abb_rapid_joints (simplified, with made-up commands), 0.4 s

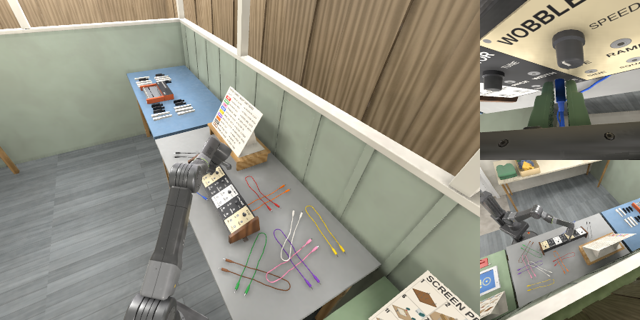R joints -15 68 31 35 75 -106, 771 261 82, -1 57 -82, -92 -32 -21, 13. Torso joints 460. Base. Camera -45 -315 1012, 70 30 -65, 42 -91 2
MoveAbsJ [-14.8,67.8,31.1,34.9,74.7,-105.6], v10, fine, tool0;
g_MoveTo 13.2;
Set_torso [460.3];
Set_base [0.0,0.0,0.0];

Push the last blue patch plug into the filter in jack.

MoveAbsJ [-14.6,67.2,31.5,34.6,74.8,-105.6], v20, fine, tool0;
g_MoveTo 24.6;
